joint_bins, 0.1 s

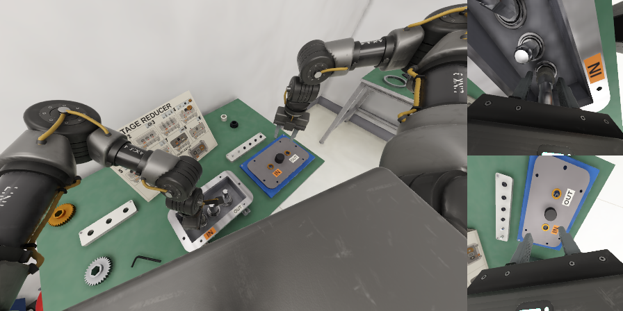R joints 111 56 -120 121 -74 4 16, 430 -380 187, 0 0 -100, -68 -73 0, 52. L joints 87 -6 -119 124 -68 -18 104, 294 37 56, 0 0 -100, -92 40 0, 48. Torso joints 801. Base. Camera 117 -28 665, 52 -22 -82, -38 -92 0

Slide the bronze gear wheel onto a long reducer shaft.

128 128 128 128 128 128 128 120 133 129 132 133 127 132 132 111 128 128 128 128
